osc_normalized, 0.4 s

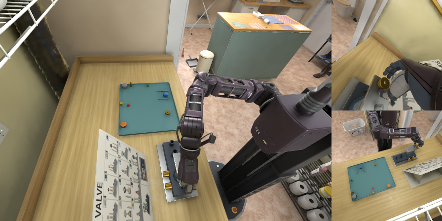R 501 135 159, 0 0 -100, 16 99 0, 33, tips 9 17 104, 20 63 105, 5 63 105, -8 34 55, -18 33 50. Base. Camera 656 283 723, -17 -63 -76, -98 16 9

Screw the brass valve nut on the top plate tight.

[0.004, -0.008, -0.006, 0.000, 0.000, 0.000, 0.32, 0.034, 0.008, 0.008, 0.000, -0.032, 0.000, 0.000, -0.031, 0.000, 0.000, 0.000, 0.000, 0.000, 0.000, 0.000, 0.000, 0.000, 0.000]
